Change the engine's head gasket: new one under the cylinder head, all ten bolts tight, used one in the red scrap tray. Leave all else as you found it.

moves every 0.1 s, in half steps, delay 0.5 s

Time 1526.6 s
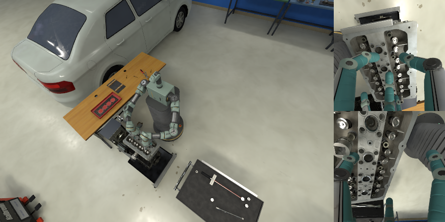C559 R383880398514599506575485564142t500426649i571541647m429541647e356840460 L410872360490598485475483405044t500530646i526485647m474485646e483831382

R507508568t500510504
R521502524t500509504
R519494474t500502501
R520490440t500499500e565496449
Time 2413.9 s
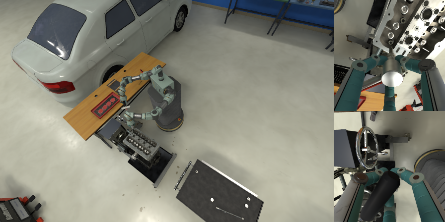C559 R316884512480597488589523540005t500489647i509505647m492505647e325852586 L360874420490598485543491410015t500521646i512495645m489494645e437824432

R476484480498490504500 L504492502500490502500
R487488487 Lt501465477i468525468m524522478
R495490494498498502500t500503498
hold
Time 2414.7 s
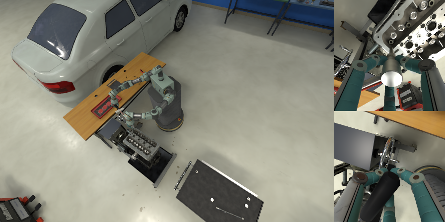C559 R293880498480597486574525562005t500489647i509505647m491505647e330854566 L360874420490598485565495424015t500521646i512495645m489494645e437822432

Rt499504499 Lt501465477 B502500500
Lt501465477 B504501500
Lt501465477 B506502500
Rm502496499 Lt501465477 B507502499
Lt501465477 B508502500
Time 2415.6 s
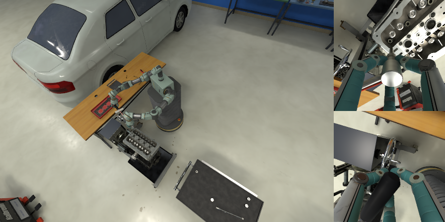C559 R292880497479597485574526562005t500490647i509505647m491506646e329854565 L359874419490598485564495424015t500521646i512495645m489494645e436822431

Lt501465477 B511503500
R504492504t499503499 Lt501465477 B511503500
Rt499503498m502494498 Lt501465477 B510503500
Lt501465477 B509503500
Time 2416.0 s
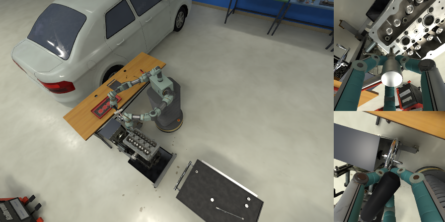C559 R290880493479597485574526562005t500490647i509505647m491506647e326854561 L356874415490598485564495424015t500521646i512495645m489494645e434822427

Lt501465477i467524467 B509503500
Rm502494498 Lt501465477m524522478 B508503500
Lt501465477 B507502500
Lt501465477 B505502500
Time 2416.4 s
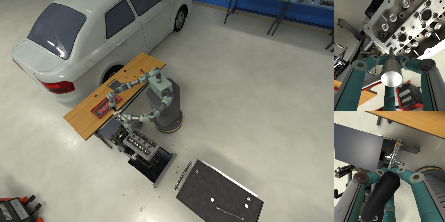C559 R287880490479597485574525562005t500490647i509505647m491506647e324854558 L354874411490598485564495424015t500521646i512495645m489494645e431822424

Lt501465477 B503501500
Lt502465477
Lt502465477 B501500500
Lt502465477 B503501500
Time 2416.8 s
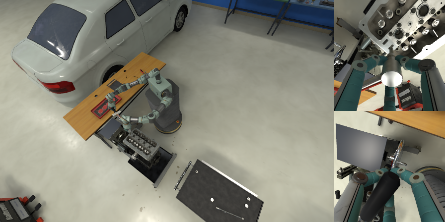C559 R286880487479597485574525562005t500490646i509505647m491505647e322854555 L352874409490598485564495424015t500521646i512495645m489494645e429822421

Lt502465477 B505501500
Lt502465477m523523478 B507502500
L502498500t502465477 B508503500
Lt502465477 B510503500
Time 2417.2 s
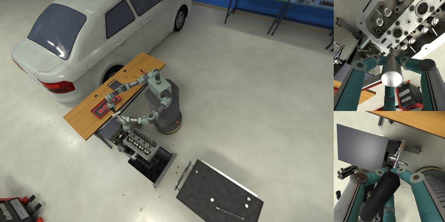C559 R285880486479597485574526562005t500490646i509505647m491505647e321854554 L352874408490598485564495424015t500521646i512495645m489494645e429822420

Lt502465477 B510503500
L504492504500498500500t502465477 B510503500
Lt502465477 B508503500
Lt502465477 B507502500
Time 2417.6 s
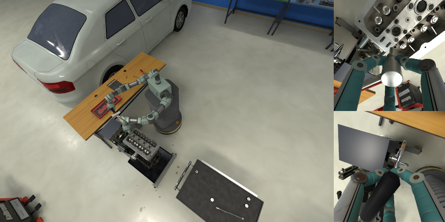C559 R284880484479597485574525562005t500490646i509505647m491505647e320854552 L350874406490598485564495424015t500521646i512495645m488494645e427822418

Lt502465477m523522479 B505502500
Rt499504499 Lt502465477 B504501500
Lt502465477
Lt502465477
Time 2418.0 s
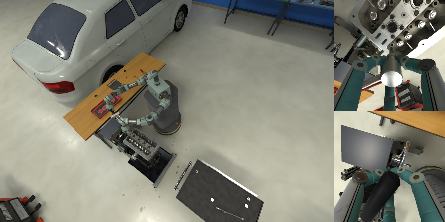C559 R281880481479597485574525562005t500490646i509505647m491505647e318854549 L348874403490598485565495424015t500521646i512495645m488494645e425822415

Lt502465477
Lt502465477
Rt499505498 Lt502465477
Lt502465477
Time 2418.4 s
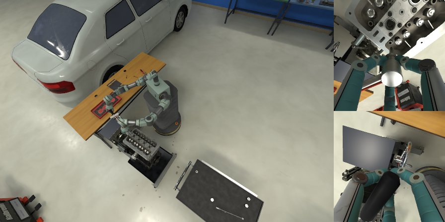C559 R280880479479597485574525562005t500489647i509505647m491505647e317854548 L347874401490598485565495424015t500521646i512495645m488494645e424822414

Lt502465477
Lt502465477
Lt502465477
Rt499504497 Lt502465477
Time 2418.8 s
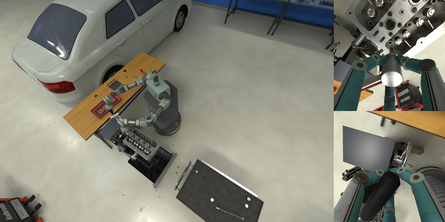C559 R280880480479597485574526562005t500490647i509505647m491505647e317854548 L347874401490598485565495424015t500521646i512495645m488494645e424822414

L504494502t502465477
Lt502465477
R506498503502500498500 L504496504502500498500t502465477m523523479
R509498505506500495500 L506502503506500495500t502465477
R508504503508500495500 L506508503508500495500t502465477
R506510501m501495498 L504518500t502465477
R504518498 L504520498502498498500t502465477
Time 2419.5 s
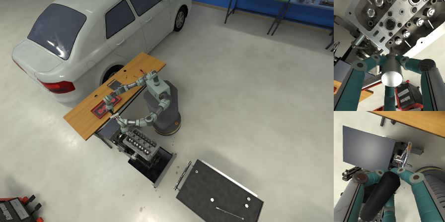C559 R280880480479597485574526562004t500490646i509505647m491505647e317854547 L347874401490598485565495424015t500521646i512495645m488494645e424822414

R502520498t499504499 L502520498t502465477
R502512500 L502512500t502465477
R502502502 Lt502465477
Lt502465477
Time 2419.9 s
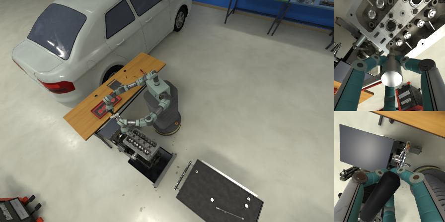C559 R281881480481598488575522563004t500490646i509505647m492505646e317853546 L347876401492599488564496424015t500521646i512495645m488494645e423823414

Rm500495499 L504494504t502465477
Lt502465477
Lt502465477
Lt502465477
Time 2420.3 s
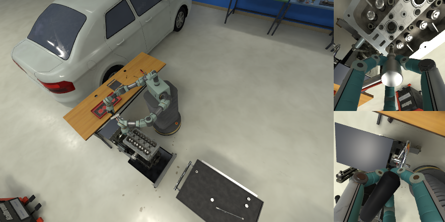C559 R281885479482598489575521563004t500490647i509505647m492505646e318855546 L347880401493599488565496424015t500521646i512495645m488494645e422826414

R504494504m500496500 Lt502465477
R504498504 L504498502t502465477
R502500502 L502504502t502465477
R502504502 L502508502500500502500t502465477i467524466
R502504502 L502508500t502465477
R504504502 L502504500t502465477
R502502502 L502502502t502465477
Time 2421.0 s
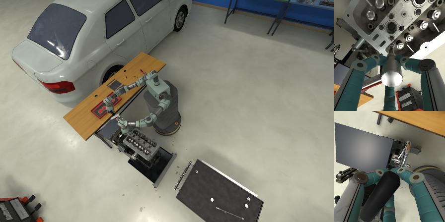C559 R281885479482598489575521563005t500490647i509505647m491505647e318856546 L347880401493599488565496424015t500521646i512495645m488494645e422826414

R502502502m501495498 L502502502t502465477
R502504502 L502504502t502465477
R504504502 L502506500t502465477
R504504500 L502506500t502465477
